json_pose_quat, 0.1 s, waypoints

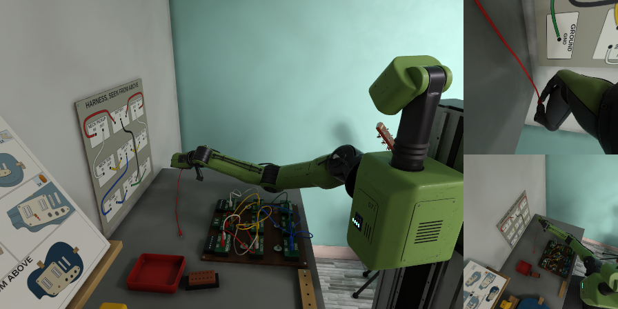R 548 -713 853, -11 -80 -59, 97 -22 12, 0, tips 17 35 106, 19 55 108, 7 44 68, -10 41 60. Base. Camera 525 521 1412, -15 -91 -38, -99 17 -2
{"arm": {"position": [0.548, -0.713, 0.853], "rotation": [0.321, 0.714, 0.534, -0.320], "gripper": 0.000, "thumb": [0.017, 0.035, 0.106], "index": [0.019, 0.055, 0.108], "middle": [0.007, 0.044, 0.068], "ring": [-0.010, 0.041, 0.060]}, "base": [0.000, 0.000, 0.000]}

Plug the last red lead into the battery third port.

{"arm": {"position": [0.553, -0.707, 0.885], "rotation": [0.398, 0.681, 0.538, -0.298], "thumb": [0.018, 0.045, 0.101], "index": [0.021, 0.045, 0.103], "middle": [0.007, 0.044, 0.064], "ring": [-0.010, 0.042, 0.057]}, "base": [0.000, 0.000, 0.001]}
